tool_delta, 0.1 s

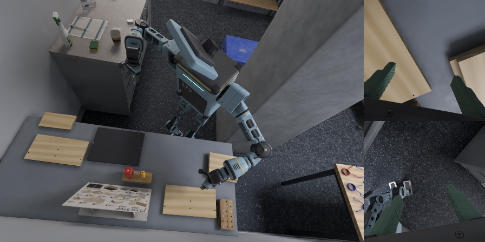R -198 981 870, -6 100 -6, -73 0 68, 70. L 355 1193 198, 1 100 0, 70 -1 72, 90. Base. Camera 2058, 13 87 48, 99 -15 0

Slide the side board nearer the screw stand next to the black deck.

R501500500500500500500 L500499500 B488522472
